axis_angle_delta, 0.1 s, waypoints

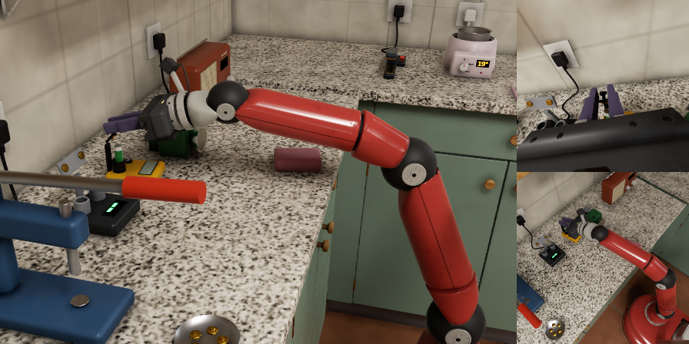R 740 112 1018, 96 14 -25, 14 -99 0, 17. Camera 239 988 1415, 22 -87 -45, -97 -25 2

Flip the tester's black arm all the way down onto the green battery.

position: -0.5 -0.1 -0.2; rotation: -0.21 0.98 -0.01 0.1
